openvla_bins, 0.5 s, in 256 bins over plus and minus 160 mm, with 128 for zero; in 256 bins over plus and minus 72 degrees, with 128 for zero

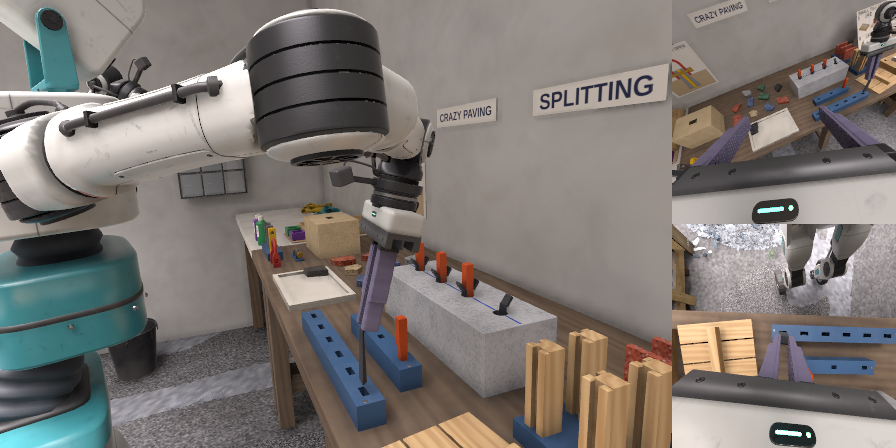R 47 137 581, -19 97 14, -19 -17 97, 13. L -316 -198 963, 85 52 13, 0 24 -97, 128. Base. Camera 399, -7 -98 -19

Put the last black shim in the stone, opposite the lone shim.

142 74 114 134 219 146 17 128 128 128 128 128 128 255 128 128 128
